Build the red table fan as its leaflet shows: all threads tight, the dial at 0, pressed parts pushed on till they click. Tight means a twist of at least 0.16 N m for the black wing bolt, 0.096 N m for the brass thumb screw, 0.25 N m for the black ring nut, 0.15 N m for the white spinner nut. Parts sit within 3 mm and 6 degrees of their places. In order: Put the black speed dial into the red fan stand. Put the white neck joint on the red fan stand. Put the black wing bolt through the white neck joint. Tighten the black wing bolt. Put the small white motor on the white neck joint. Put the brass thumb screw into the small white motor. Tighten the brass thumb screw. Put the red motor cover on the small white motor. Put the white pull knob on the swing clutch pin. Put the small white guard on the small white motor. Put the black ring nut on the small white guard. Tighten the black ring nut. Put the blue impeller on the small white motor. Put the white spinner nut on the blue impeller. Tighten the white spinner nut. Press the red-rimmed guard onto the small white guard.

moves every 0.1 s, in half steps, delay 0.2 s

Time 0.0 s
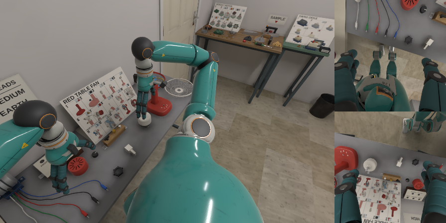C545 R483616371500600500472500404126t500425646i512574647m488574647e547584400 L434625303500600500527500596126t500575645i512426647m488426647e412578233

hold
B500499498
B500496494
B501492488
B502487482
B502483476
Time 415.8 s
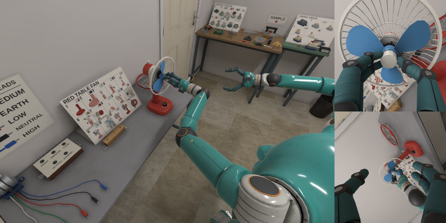C545 R596637449413528540493574433089t500446645i512553646m488553647e715612394 L506634444420500559518595525025t500521645i512478646m488478646e524637341

L499498498407500566500t500484493i500514495m500512496
L502500499407500566500t500482493i500515495m500514496e489460505
L502500499408500568500t500481492i500516495
L500498500408500568500m500514495
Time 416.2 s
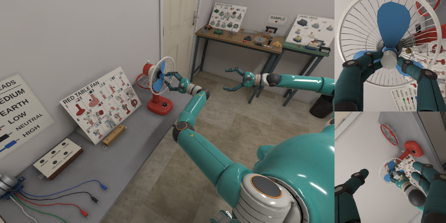C545 R596637449413528540493574433089t500446645i512553646m488553647e715612394 L506635444420500560463579451024t500520645i512479646m488479646e520628342

L500498500407500566500e497456510
L500498500405498567500
L499498498407498569500
L500498500407500566500e504456509
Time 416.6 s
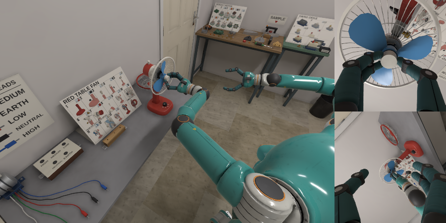C545 R596637449413528540493574433089t500446645i512553646m488553647e715612394 L506634444420500560440503420024t500520644i512479646m488479646e520619344

L498498501407500566500
L501498502408500568500
L501500502408498568500
L501500502408498568500e520460510
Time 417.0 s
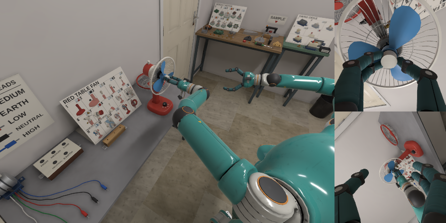C545 R596637449413528540493574433089t500446645i512553646m488553647e715612394 L506634444420500560455433441024t500520645i512479646m488480646e521610346

L501500502407500566500t500483494i500514496m500511497
L500500500405498567500t500482493i500515495m500512496
L501500502407498569500t500481492i500516495m500513496
L501500502408500568500e527464510
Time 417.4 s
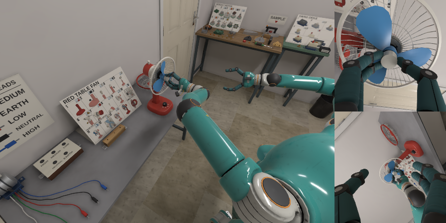C545 R596637449413528540493574433089t500446645i512553646m488553647e715612394 L506634444420500560502400503024t500520645i512479646m488480646e525602348

L501500502407500566500
L501502502407498566500
L500502500408498568500
L502500499415500563500
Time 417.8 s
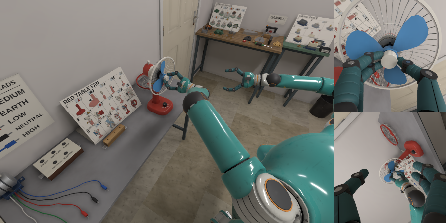C545 R596637449413528540493574433089t500446645i512553646m488553647e715612394 L506635445420500560551448569024t500520645i512479646m488480646e531595350

L502500499447500539500
L502498499481500514500
Lt500484493i500514495m500511496
Lt500483493i500515495m500512496
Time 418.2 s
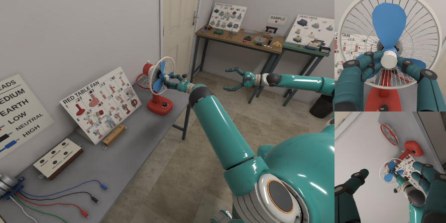C545 R596637449413528540493574433089t500446645i512553646m488553647e715612394 L506635444420500560560497580024t500520645i512479646m488480646e535593351

Lt500486495i500512496m500510497
Lt500495499i500504499m500503499
Lt500501500i500499500m500499500
Lt500502500i500498500m500498500
L500500500506500495500t500503500i500497500m500497500
L500500500539500472500t500504500i500496500m500496500
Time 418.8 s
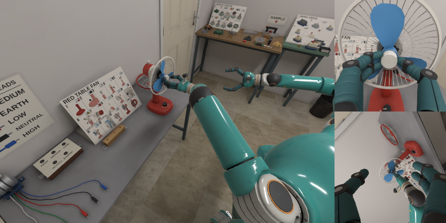C545 R596637449413528540493574433089t500446645i512553646m488553647e715612394 L506635444420500560560497580028t500523645i512477646m488478646e535593350

L500500500574500446500t500506500i500495500m500494500
L499500498589500432500m500496500e475520493
L499500498592500432500
L500500500593502434500
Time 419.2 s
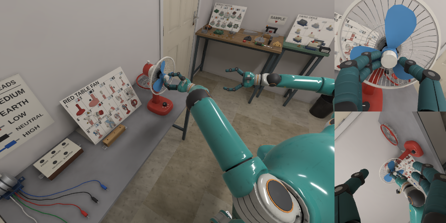C545 R596637449413528540493574433089t500446645i512553646m488553647e715612394 L506634444420501560544434561040t500529645i512472646m488472646e531596349

L497502500592502432500
L499498498593500431500
L499500498593500431500e481532494
L499502498593500434500
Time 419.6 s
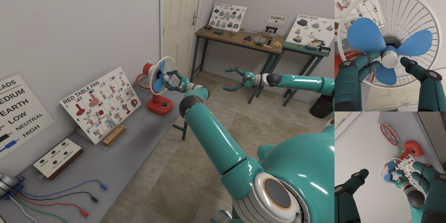C545 R596637449413528540493574433089t500446645i512553646m488553647e715612394 L506634444420501560504400507041t500529645i512472646m488472646e525603348

L499502498593500434500
L499500498593500434500e486534491
L499500498593502434500
L500502500593502434500
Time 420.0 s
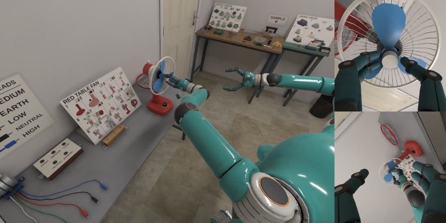C545 R596637449413528540493574433089t500446645i512553646m488553647e715612394 L506634444420500559457430443041t500529645i512471646m488472646e521610346

L500502500592500432500
L503502500592500432500e497538492
L501502502593500434500
L501502502593502434500
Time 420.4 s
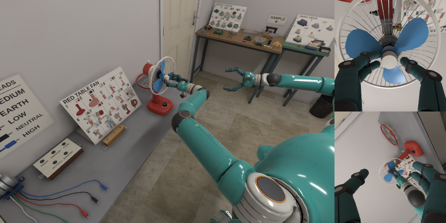C545 R596637449413528540493574433089t500446645i512553646m488553647e715612394 L506634444420501559441510420041t500529645i512471646m488472646e520619344

L500502500593502434500e503538490
L500502500593500434500
L501500502592500432500
L501504502592500432500e510538493
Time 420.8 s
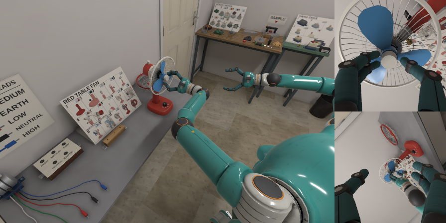C545 R596637449413528540493574433089t500446645i512553646m488553647e715612394 L506634444420500560467583455041t500529645i512471646m488472646e521628342

L503500500593500434500t500497500i500504500m500504500
L500498500593500434500t500490500i500511500m500510500
L501500502588500438500t500495499i500504499m500503499e515530494
L500500500554500463500t500499500i500502500m500502500
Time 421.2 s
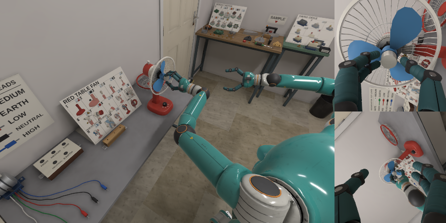C545 R596637449413528540493574433089t500446645i512553646m488553647e715612394 L506634445420501560517596522034t500526645i512475647m488475646e524637341

Lt500498500i500502500m500502500
L502500499502500499500t500489497i500509498m500509498
L500500500494500505500t500484495i500513497m500512497
L500502500461500528500t500488496i500510497m500509497
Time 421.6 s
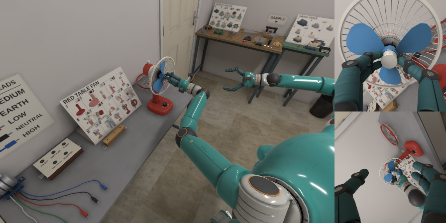C545 R596637449413528540493574433089t500446645i512553646m488553647e715612394 L506634445420500560533584543027t500523645i512478646m488478646e525639341

L500500500426500554500t500487495i500511496m500510497
L500500500411500565500e484464505
L499500498408500568500t500486495i500512496m500510497
L499500498407500566500t500484494i500514496m500512496
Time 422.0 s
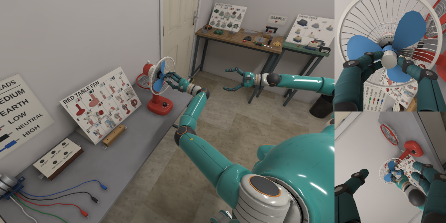C545 R596637449413528540493574433089t500446645i512553646m488553647e715612394 L506634445420500560500600500025t500521645i512479646m488479646e523634341

L499498498407498566500t500482493i500515495m500514496e489458508
L499498498405498567500t500481492i500516494m500514495
L500498500405500567500
L500500500407500566500e498458507
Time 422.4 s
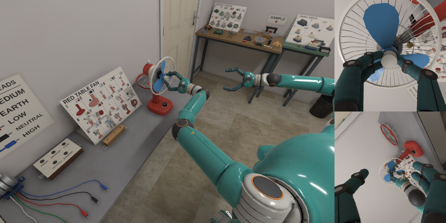C545 R596637449413528540493574433089t500446645i512553646m488553647e715613394 L506634444420500560454564438024t500521645i512479646m488480646e520625343

L500498500408500568500
L500498500408498568500
L500500500407498566500e507456510
L500498500407500566500
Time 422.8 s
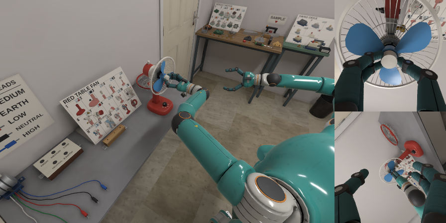C545 R596637449413528540493574433089t500446645i512553646m488553647e715612394 L506634444420500560441482421024t500521645i512479646m488480646e520617344

L500498500407500566500
L501500502407498569500
L501500502407498569500e520460510
L501500502407500566500
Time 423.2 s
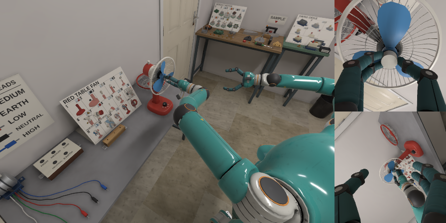C545 R596637449413528540493574433089t500446645i512553646m488553647e715612394 L506634444420500560471413461024t500521645i512479646m488480646e522608346

L501498502407500566500
L501500502408500568500
L501500502408498568500
L503500500408498568500e533468511
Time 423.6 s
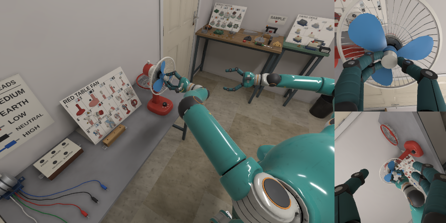C545 R596637449413528540493574433089t500446645i512553646m488553647e715612394 L506634445420500560528411537024t500521645i512479646m488480645e526600348

L502500499408500568500
L500500500407500569500
L502500499413498564500
L502500499447500539500
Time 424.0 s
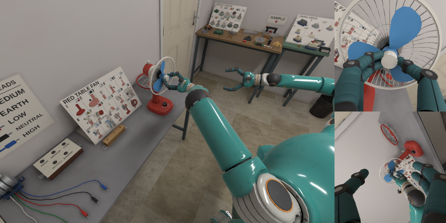C545 R596637449413528540493574433089t500446645i512553646m488553647e715612394 L506635445420500560557468576024t500521645i512479646m488480645e533594350

L502498499482500513500
L502498499
hold
Lt500486495i500512497m500510497
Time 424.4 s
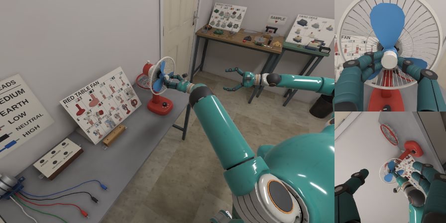C545 R596637449413528540493574433089t500446645i512553646m488553647e715612394 L506635445420500560560497580024t500521645i512479646m488480646e535593351

L502500499500500500500t500495498i500504499m500504499
Lt500501500i500499500m500499500
Lt500502500i500498500m500498500
L500500500506500495500t500503500i500497500m500497500
L500500500539500472500t500504500i500496500m500496500
L500498500574500446500t500505500i500495500m500494500
L499500498590502434500e475518493
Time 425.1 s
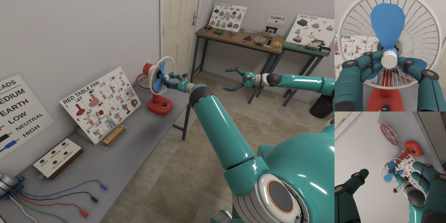C545 R596637449413528540493574433089t500446645i512553646m488553647e715612394 L506635445420500560559490580031t500524645i512476646m488477646e534594350

L496500498592502432500
L500500500592500432500
L499500498592500432500t500501501m500500501
L499500498593500434500
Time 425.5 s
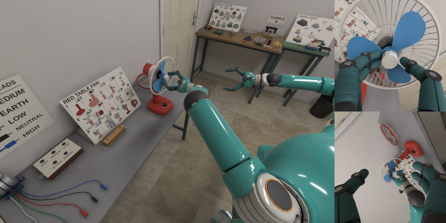C545 R596637449413528540493574433089t500446645i512553646m488553647e715612394 L506634444420500560535419548040t500529645i512472646m488472646e528599349

L499500498592500432500
L499500498592502432500e480532493
L499500498593502434500
L500502500593500434500
